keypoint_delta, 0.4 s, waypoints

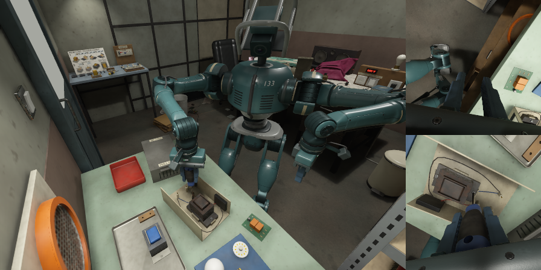R -60 498 466, 1 100 -1, -99 1 14, 32. L 324 490 458, 0 100 1, -68 1 -74, 26. Base. Camera 662, -2 56 83, 100 3 0

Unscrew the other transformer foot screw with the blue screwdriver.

R499494500461500494535499507 L500500501499499499499500499 B500500500
